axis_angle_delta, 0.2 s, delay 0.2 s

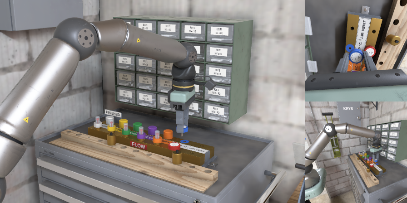R 651 -131 87, 0 0 -100, -98 -20 0, 36. Camera -329 -656 493, 81 52 -28, 54 -84 0

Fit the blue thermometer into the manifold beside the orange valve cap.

position: 2.1 0.0 -1.8; rotation: 0.03 -0.06 -1.00 6.4; gripper: 3.3
